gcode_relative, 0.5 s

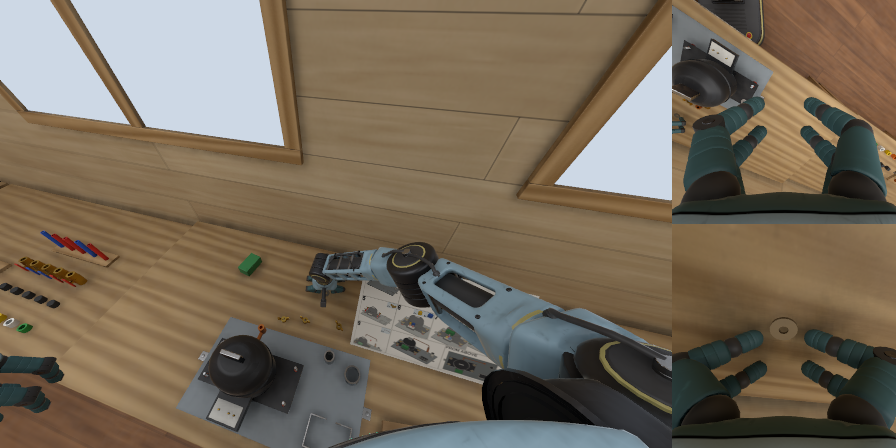R 540 -104 2, 23 -8 -97, 30 95 -1, 35, tips 19 -26 110, 19 26 110, -19 26 110, -19 -26 110. L 308 414 352, -2 -2 -100, 0 100 -2, 40, tips 18 28 131, 19 -28 131, -19 -28 131, -19 28 131. Base. Camera 131 -20 773, 67 -20 -72, -28 -96 0

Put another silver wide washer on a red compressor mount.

T1 G91 G1 X-0.3 Y0.1 Z-2.0 A0.0 B0.0 C0.0 S35.8
T2 G91 G1 X0.0 Y0.0 Z0.0 A0.0 B0.0 C0.0 S40.3
